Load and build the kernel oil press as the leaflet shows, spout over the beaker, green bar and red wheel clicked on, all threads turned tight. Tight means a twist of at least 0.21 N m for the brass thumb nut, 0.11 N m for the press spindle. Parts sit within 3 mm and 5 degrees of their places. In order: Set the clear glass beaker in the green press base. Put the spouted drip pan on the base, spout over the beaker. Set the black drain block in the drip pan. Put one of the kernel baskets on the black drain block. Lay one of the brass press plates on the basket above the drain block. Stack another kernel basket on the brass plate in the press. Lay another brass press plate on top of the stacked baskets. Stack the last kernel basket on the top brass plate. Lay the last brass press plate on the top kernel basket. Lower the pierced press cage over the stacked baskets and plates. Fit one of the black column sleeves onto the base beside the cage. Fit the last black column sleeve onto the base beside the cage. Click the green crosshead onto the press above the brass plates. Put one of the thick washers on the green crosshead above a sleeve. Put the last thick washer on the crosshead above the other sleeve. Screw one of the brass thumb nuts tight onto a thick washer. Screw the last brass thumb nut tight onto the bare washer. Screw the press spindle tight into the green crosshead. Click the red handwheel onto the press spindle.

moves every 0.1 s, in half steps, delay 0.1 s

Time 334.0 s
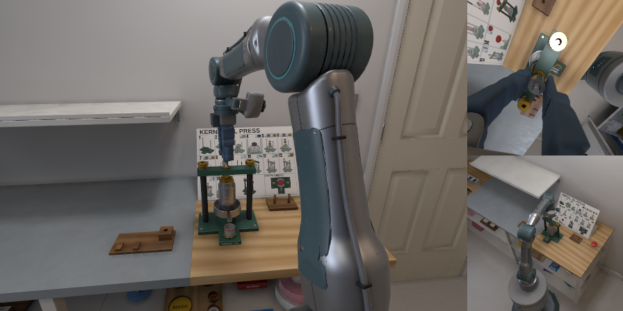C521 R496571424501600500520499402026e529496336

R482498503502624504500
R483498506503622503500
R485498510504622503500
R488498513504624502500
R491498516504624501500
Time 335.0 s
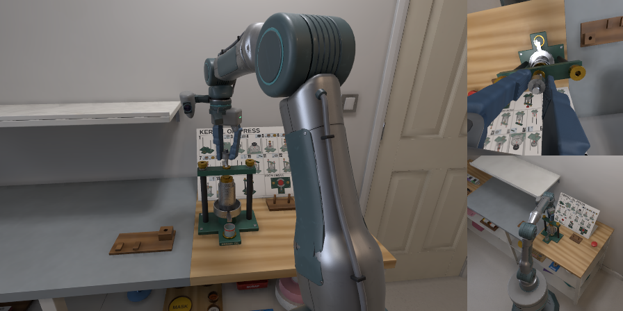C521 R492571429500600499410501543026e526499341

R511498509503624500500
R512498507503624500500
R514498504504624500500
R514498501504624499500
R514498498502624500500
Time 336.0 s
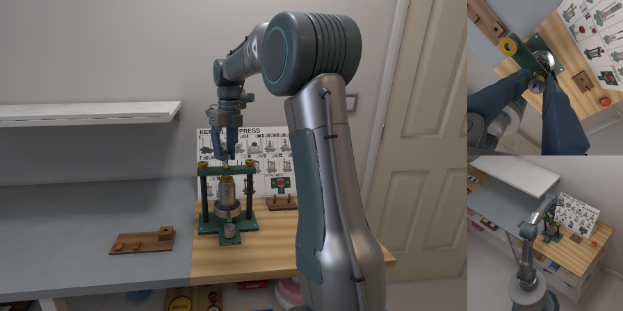C521 R497572430499600499579501561026e528498340

R501496498
hold
R500496500501496498510
R501496503501476498509
R498496506503450499500
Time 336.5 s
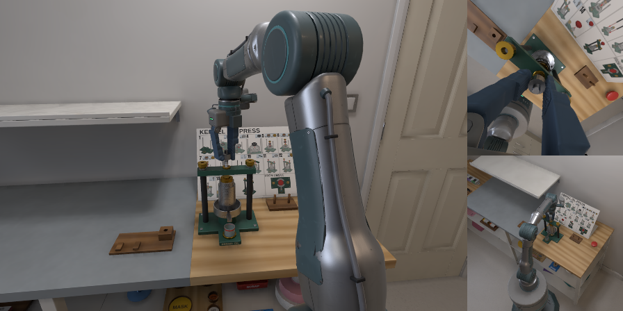C521 R497572429499600499582501557026e528498340

R495498506501418498500
R489498506501392499500
R486498505500380500500
R486496502500378500500
R485498496500378500500
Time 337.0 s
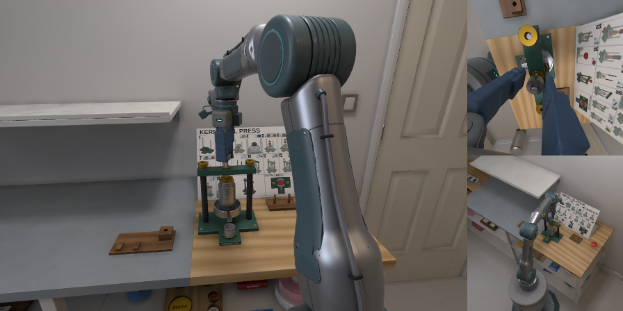C521 R495572432500600500520500598035e527499342

R484498491500376500500
R487498488500378500500
R489498487498378499500
R492498485498378499500
R495498484499378498500
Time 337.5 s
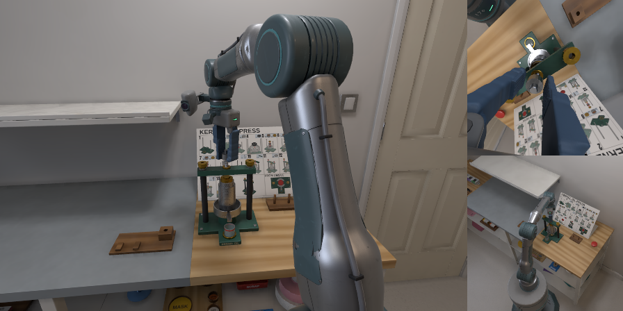C521 R491572430500600500421500562035e526499341

R499496480500378500500
R503496481498378500500
R507498482498378498500
R509498484498378498500
R513498486498378499500
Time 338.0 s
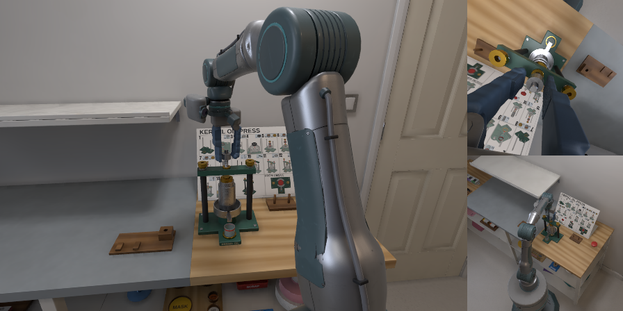C521 R491572426500600500409500458035e527497338

R515496489500378500500
R517498493500378500500
R517498493501376497500
R518498499501376498500
R518496501500378498500
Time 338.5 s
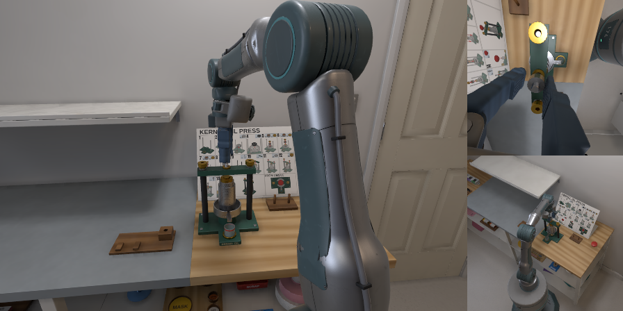C521 R494572424499600500498500400035e529496335

R518496505500378498500
R514498508501378498500
R511498513501378498500
R506498513501382499500
R503498510502402499500
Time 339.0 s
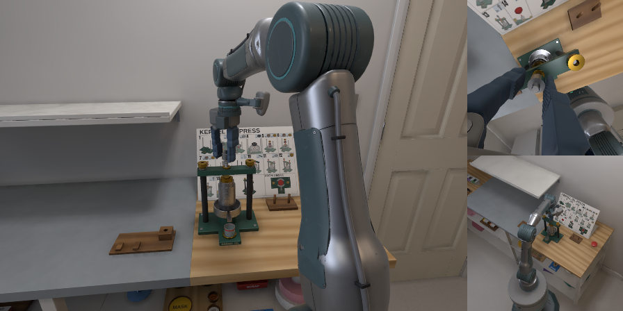C521 R498572426500600500588500453035e529496336

R500498506500432500482
R500498502500486500500
R498498496502538500500
R496498488502582500500
R494498483500608502500
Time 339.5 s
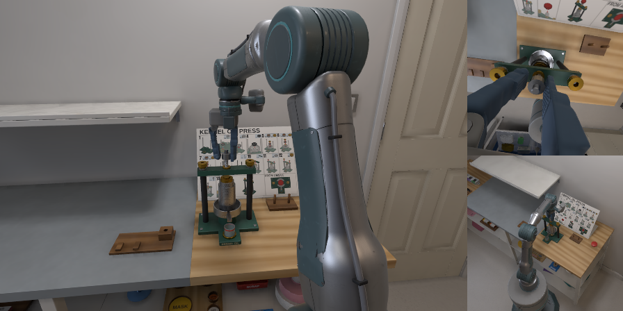C521 R498572427500600500599500488027e529497338

R491498482501622502500
R487498484501624502500
R484498488500624503500
R481498492500624503500
R480498496501624503500
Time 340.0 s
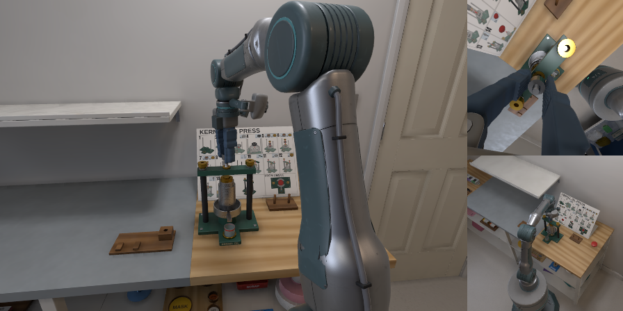C521 R497572424501600500540500409026e529496336

R480498498502624502500
R480498503502624504500
R481498507503624503500
R483498511504624503500
R486498515504622502500
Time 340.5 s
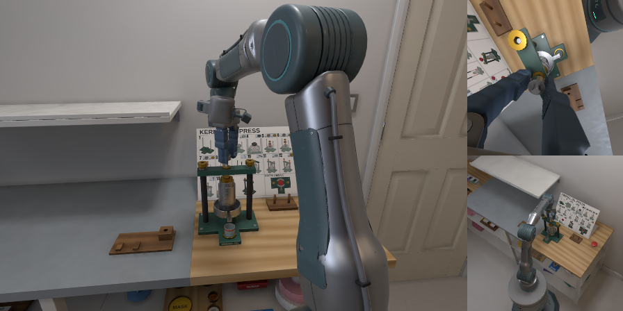C521 R493573424501600499436500423026e527497337

R490498517504622501500
R493498517504624502500
R497498518504624501500
R501498518504624500500
R507498517504624501500
